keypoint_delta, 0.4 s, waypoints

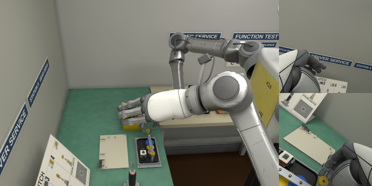R 80 881 936, -5 100 2, -100 -5 -6, 16, tips 16 34 134, 26 65 135, 7 66 135, -11 47 60. L 26 382 496, -32 67 67, 91 3 41, 104, tips 9 10 133, 25 -112 135, 7 -113 135, -11 -113 131. Camera 1776, 2 56 83, 100 -4 0

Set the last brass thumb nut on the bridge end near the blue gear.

R509507497487498500517500500t500507498i499497499m500496499r500500500 L499500500501501500501500500
